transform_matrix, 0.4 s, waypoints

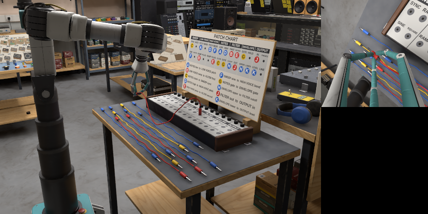R 462 120 110, -5 34 -94, 17 -92 -35, 9, tips 0 -9 199, 11 5 199, -11 4 199. Base. Camera -19 -1448 607, 34 88 -34, 93 -37 -2
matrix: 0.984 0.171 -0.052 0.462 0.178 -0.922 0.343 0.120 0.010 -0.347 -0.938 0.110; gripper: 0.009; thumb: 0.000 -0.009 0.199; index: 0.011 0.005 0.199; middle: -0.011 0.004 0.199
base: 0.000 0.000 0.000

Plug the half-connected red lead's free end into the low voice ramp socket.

matrix: 0.981 0.193 0.005 0.474 0.193 -0.981 0.010 0.093 0.007 -0.009 -1.000 0.160; gripper: 0.000; thumb: 0.000 -0.007 0.198; index: 0.001 0.003 0.196; middle: -0.001 0.002 0.196
